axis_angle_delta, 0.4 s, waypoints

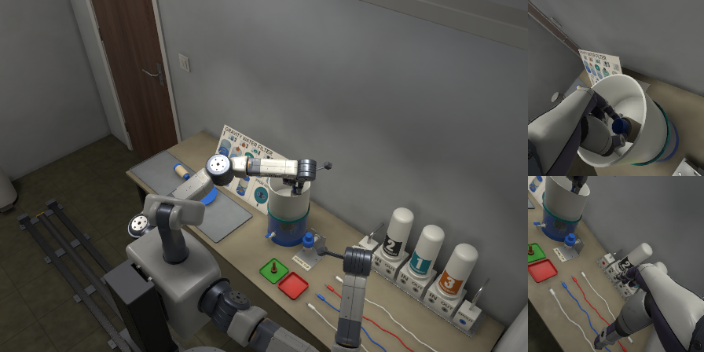R 420 -400 403, 0 0 -100, 92 39 0, 96, tips 15 -12 123, 21 106 124, 4 106 125, -13 107 122, -28 104 102. L 660 41 302, 0 0 -100, -39 -92 0, 11, tips 15 -28 124, 15 -65 125, 7 -43 69, -9 -40 62, -21 -39 56. Base. Camera -320 -764 1519, 52 53 -67, 71 -71 -1

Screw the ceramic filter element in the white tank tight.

right position: 0.0 0.0 0.0; thumb: 0.0 0.0 0.0
left position: 0.1 0.0 -1.1; rotation: 0.00 0.00 -1.00 32.1; gripper: 0.0; thumb: 0.2 -1.9 -0.6; index: 0.2 1.8 -0.6; middle: 0.0 0.0 -0.3; ring: 0.0 0.0 -0.4; little: 0.0 -0.1 -0.3
base: 0.0 0.0 0.0
